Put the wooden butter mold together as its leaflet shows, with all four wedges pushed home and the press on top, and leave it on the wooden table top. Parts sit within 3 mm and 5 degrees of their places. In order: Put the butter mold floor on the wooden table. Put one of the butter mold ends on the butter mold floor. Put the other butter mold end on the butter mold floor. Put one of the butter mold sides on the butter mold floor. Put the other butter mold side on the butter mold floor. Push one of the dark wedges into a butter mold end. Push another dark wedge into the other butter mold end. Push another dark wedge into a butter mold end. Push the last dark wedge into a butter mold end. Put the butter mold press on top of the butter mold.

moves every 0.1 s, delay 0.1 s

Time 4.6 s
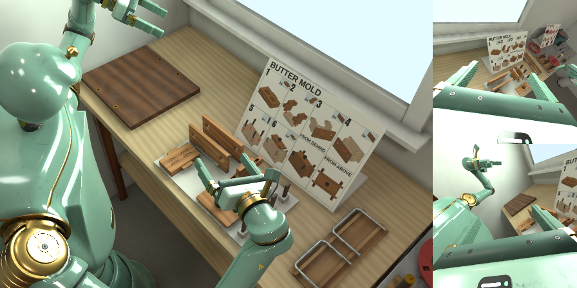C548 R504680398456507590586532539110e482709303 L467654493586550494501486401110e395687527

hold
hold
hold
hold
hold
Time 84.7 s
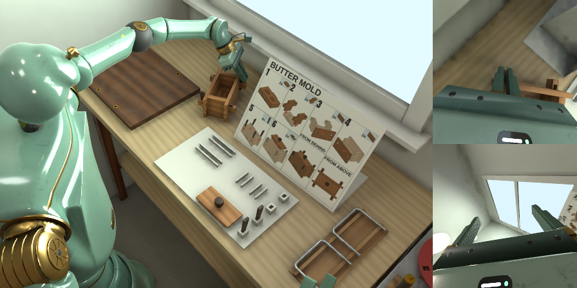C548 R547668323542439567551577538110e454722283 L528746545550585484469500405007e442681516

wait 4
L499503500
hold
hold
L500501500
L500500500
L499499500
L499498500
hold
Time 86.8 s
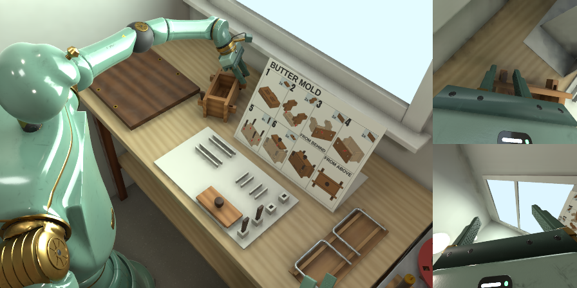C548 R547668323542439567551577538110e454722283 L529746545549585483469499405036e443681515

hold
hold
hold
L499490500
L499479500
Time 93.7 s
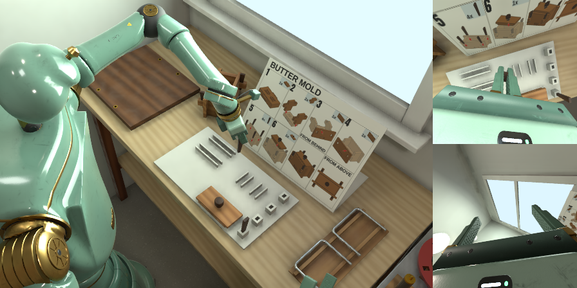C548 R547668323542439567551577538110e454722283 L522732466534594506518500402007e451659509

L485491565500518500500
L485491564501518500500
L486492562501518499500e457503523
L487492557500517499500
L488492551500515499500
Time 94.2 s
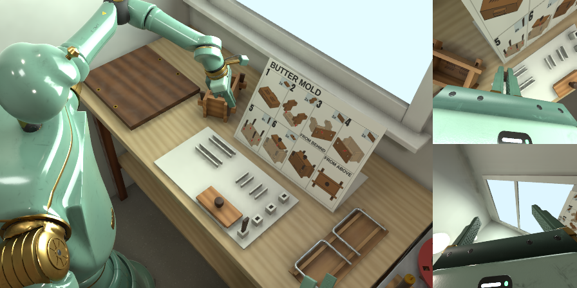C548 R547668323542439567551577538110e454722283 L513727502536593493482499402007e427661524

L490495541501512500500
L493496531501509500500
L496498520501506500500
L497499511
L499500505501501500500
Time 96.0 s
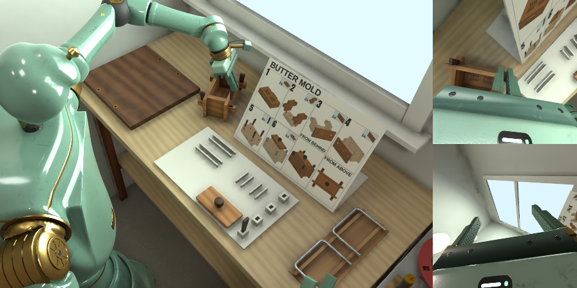C548 R547668323542439567551577538110e454722283 L518731513535593489470500405007e429665523

L499517500
L499511500
L499506500
hold
hold
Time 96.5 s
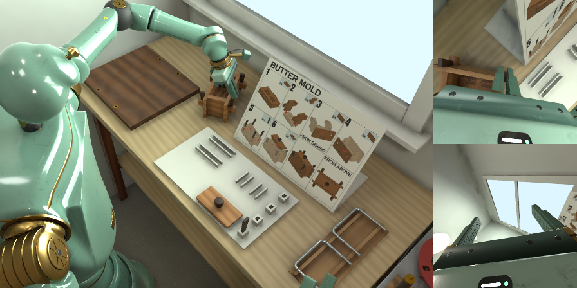C548 R547668323542439567551577538110e454722283 L518737513535593489470500405007e429667523

hold
L499505500
L499510500
L498513500e504502499
L498513500
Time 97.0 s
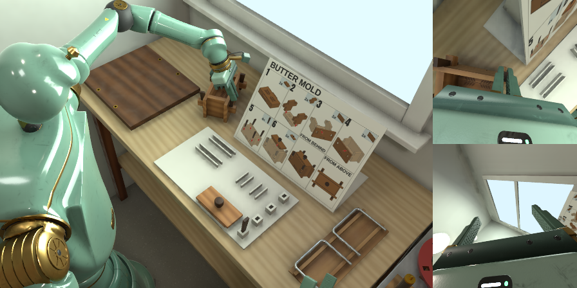C548 R547668323542439567551577538110e454722283 L518742513535593489470500405007e430668523

L498512500
L499511501
L499508501
L499505500
hold
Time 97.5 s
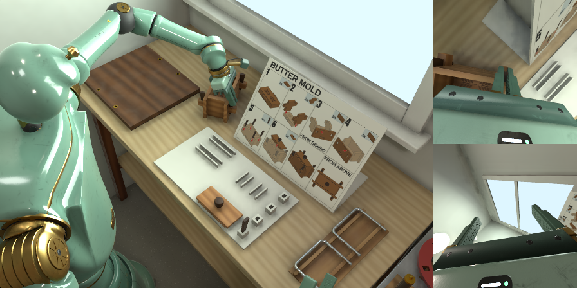C548 R547668323542439567551577538110e454722283 L517746513535593489470500405007e430669523

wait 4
L500502500
hold
hold
hold
L500501499
L500500499
L500499500
L500498500
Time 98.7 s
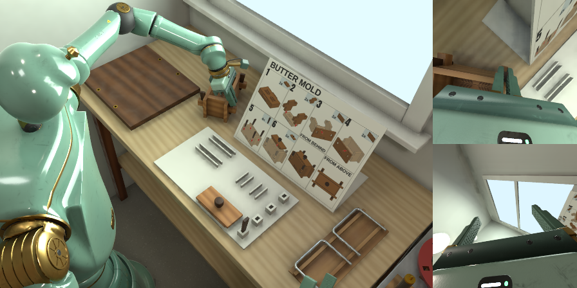C548 R547668323542439567551577538110e454722283 L517746513535593489470500405007e431669523

hold
hold
L499498499
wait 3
L500499500
L500500500500500500529
hold
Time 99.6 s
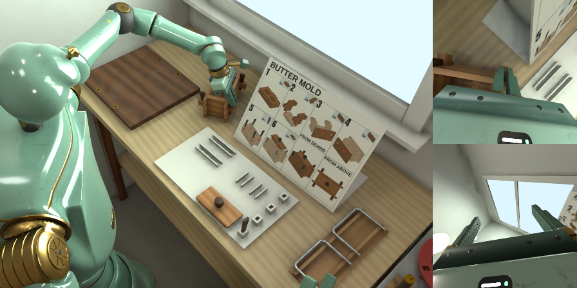C548 R547667323542439567551577538110e454722283 L518746513535593489470500405013e431670523

L499500500
hold
hold
hold
L499492500
L499482499
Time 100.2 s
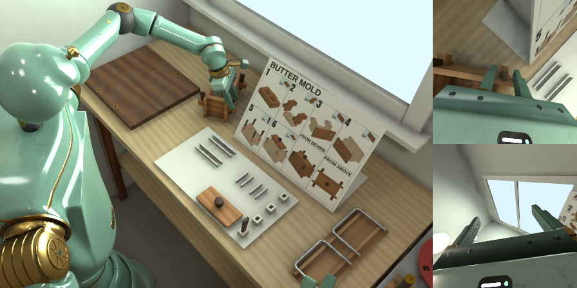C548 R547668323542439567551577538110e454722283 L517746513535593489470500405036e430669523

L500474497500502500500
L500472493500504500500
L501477484500508501500
L501484475500512501500
L502492462500519500500
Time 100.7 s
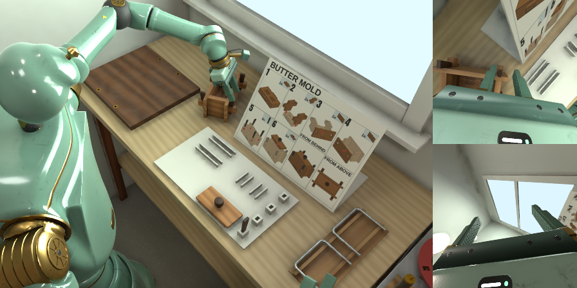C548 R547667323542439567551577538110e454722283 L518734508534593486462500408036e430665523

L502497450500525500500
L503499441501529500500e524496488
L503499436501532500500e529495484
L502499435500534500500e533495480
L502499434500534501500
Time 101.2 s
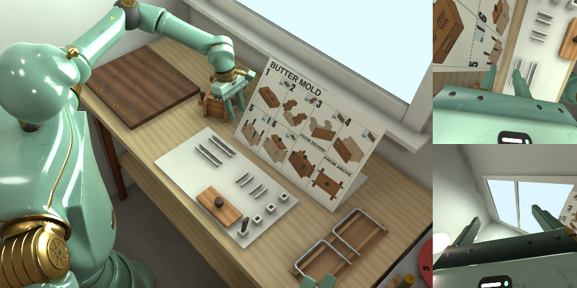C548 R547668323542439567551577538110e454722283 L520732479523593473422501438036e443663516

L502499435500533500500
L502499435500533500500
L501500435500534500500
L502499436500533500500
L502499436500533500500
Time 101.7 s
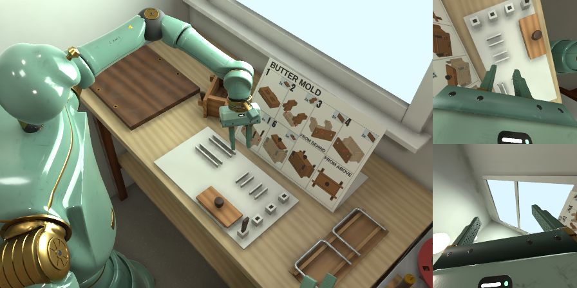C548 R547668323542439567551577538110e454722283 L521732441500594465400500502036e462663497

L502499438501533500500
L502499439501533500500
L502500443500531500500
L502500449500527500500
L502500457500523499500
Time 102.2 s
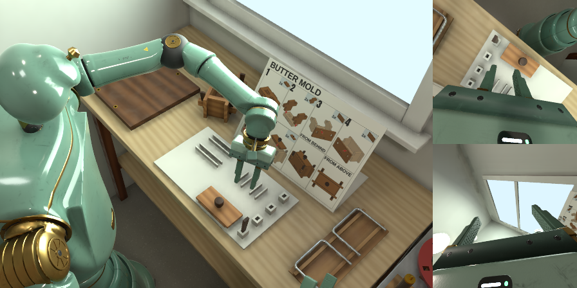C548 R547668323542439567551577538110e454722283 L522732412481594471415499553036e476665466

L502500467500518499500
L501501476500513499500
L501504486500508500500
L500507494
L500506498
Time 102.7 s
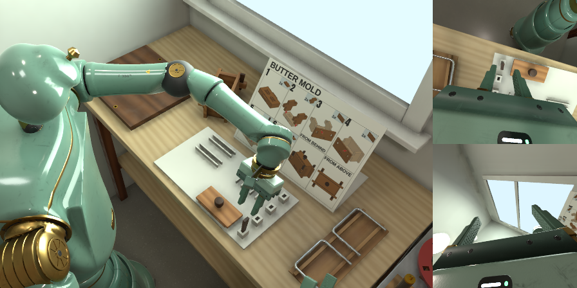C548 R547668323542439567551577538110e454722283 L523734398474594477431499573036e478668450

L500502500500500499500
hold
hold
hold
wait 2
L498508499
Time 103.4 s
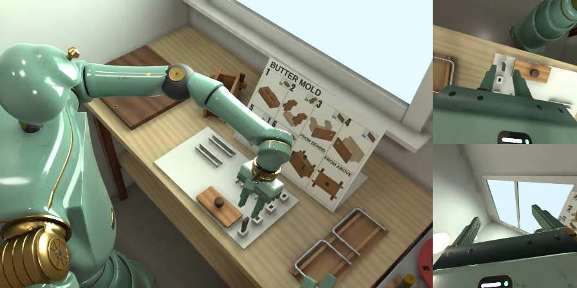C548 R547668323542439567551577538110e454722283 L523735398475594477431500573036e478669450

L497517498
L497524498
L499526499500500500486
L499522499
L499514500
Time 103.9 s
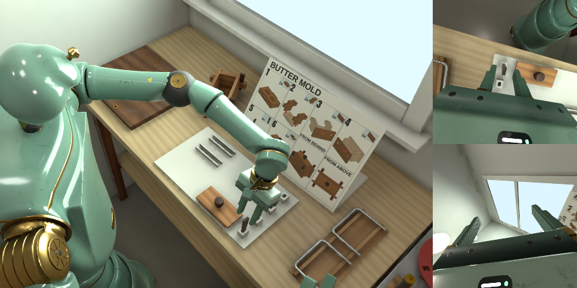C548 R547668323542439567551577538110e454722283 L522745397475594477431499573022e478676448

L499507500
hold
hold
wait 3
L500499500500500500478
hold
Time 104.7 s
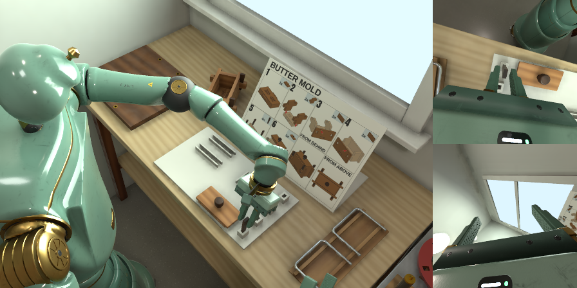C548 R547668323542439567551577538110e454722283 L522748397475594477431500573022e478677448

hold
hold
hold
hold
L499491501
L499481501
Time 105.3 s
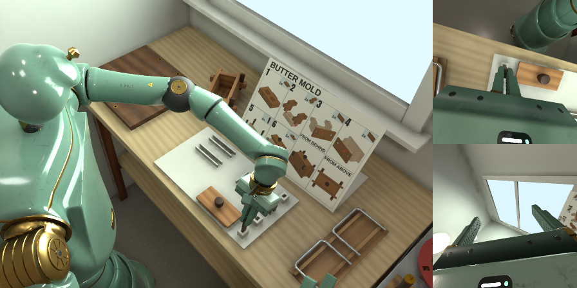C548 R547668323542439567551577538110e454722283 L523747397475594477431499573007e478676448

L499469503500499500500
L498462506500498500500
L497464512500495501500
L496470520500492501500
L494480531500488501500
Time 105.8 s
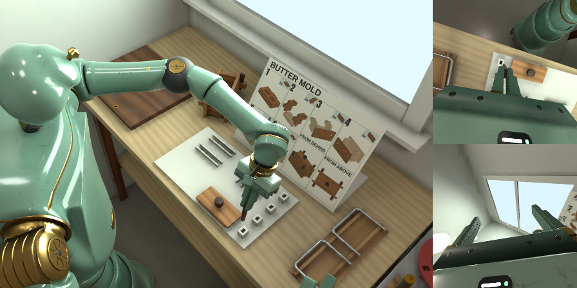C548 R547668323542439567551577538110e454722283 L522728403478594475425500566007e477664458

L491487541500485501500e489483549
L489493552500481501500
L488496560501477501500
L488499564501476501500
L489499565501476500500
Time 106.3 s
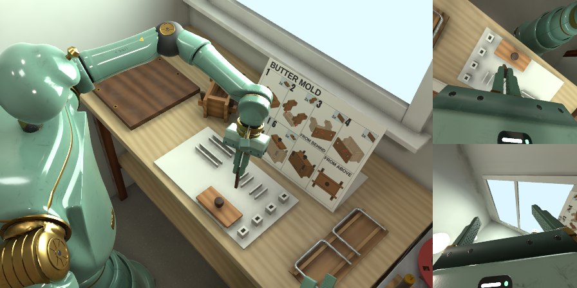C548 R547668323542439567551577538110e454722283 L517726430487594469407499537007e467658488

L488499565501475501500
L488498565501475501500
L488498564501476501500
L489499565501476500500
L489499565501476500500
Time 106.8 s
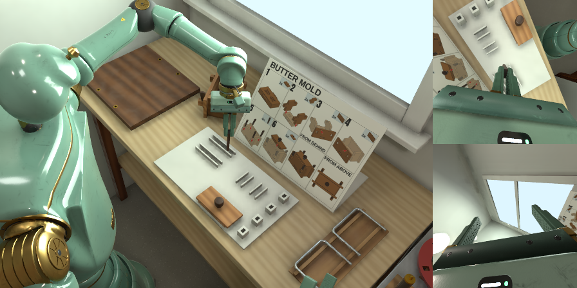C548 R547668323542439567551577538110e454722283 L510725467503595468401499488007e446658513

L489499566501475501500e461501526
L489499566501475501500e462502522
L489499566502476501500e463504517
L489499566502476501500e467505514
L489498565501476500500e471506511
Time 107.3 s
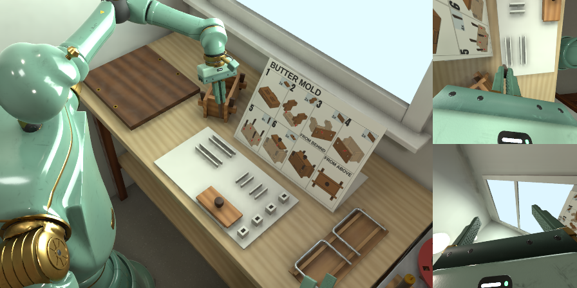C548 R547668323542439567551577538110e454722283 L504725499514595472414498449007e426661524

L489498566501475500500e474504508
L489498566502475501500e479504506
L489499567502476501500
L489499566502476500500
L490499559501478500500
